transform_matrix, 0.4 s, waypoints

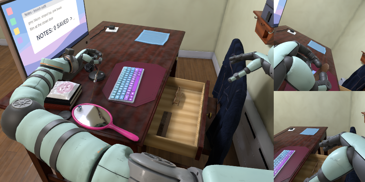R 501 26 392, 24 77 -59, 97 -23 9, 81, tips 13 -10 103, 18 89 104, 3 90 105. L 654 459 312, 31 -92 -25, -95 -31 -5, 6, tips 15 -25 90, 15 -50 92, 5 -37 54. Camera -53 237 718, 78 10 -62, 13 -99 1
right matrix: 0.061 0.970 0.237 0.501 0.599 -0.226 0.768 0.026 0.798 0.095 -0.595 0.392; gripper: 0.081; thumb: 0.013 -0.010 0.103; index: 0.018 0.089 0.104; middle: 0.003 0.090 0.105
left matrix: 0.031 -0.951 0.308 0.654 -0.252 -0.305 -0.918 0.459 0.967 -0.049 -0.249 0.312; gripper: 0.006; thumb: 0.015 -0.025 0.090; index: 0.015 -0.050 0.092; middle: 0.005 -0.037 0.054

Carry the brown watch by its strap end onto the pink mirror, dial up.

right matrix: 0.060 0.970 0.237 0.501 0.598 -0.225 0.769 0.026 0.799 0.096 -0.594 0.392
left matrix: -0.023 -0.998 0.063 0.642 -0.392 -0.049 -0.919 0.421 0.920 -0.046 -0.390 0.300; gripper: 0.000; thumb: 0.015 -0.028 0.089; index: 0.016 -0.045 0.089
